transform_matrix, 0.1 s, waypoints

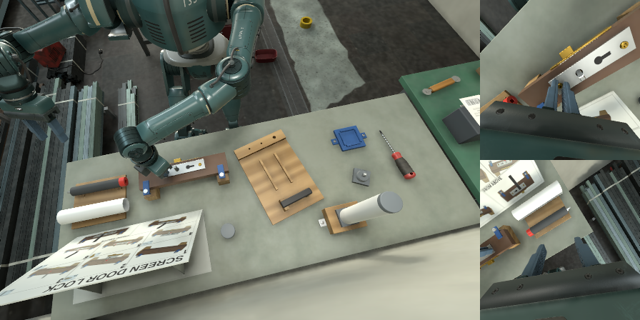R 436 -363 213, 37 -6 -93, -18 -98 0, 56. L 513 -83 82, -1 1 -100, 64 77 0, 10. Base. Camera 765 180 740, -39 -1 -92, 5 100 -3
right matrix: 0.912 -0.176 0.370 0.436 -0.164 -0.984 -0.064 -0.363 0.375 -0.002 -0.927 0.213; gripper: 0.056
left matrix: -0.772 0.635 -0.009 0.513 0.635 0.772 0.006 -0.083 0.011 0.000 -1.000 0.082; gripper: 0.010
base: 0.000 0.000 0.000

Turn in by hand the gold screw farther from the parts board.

right matrix: 0.912 -0.176 0.370 0.436 -0.164 -0.984 -0.064 -0.362 0.376 -0.002 -0.927 0.213
left matrix: -0.701 0.713 -0.008 0.512 0.713 0.701 0.008 -0.083 0.012 0.000 -1.000 0.083; gripper: 0.000
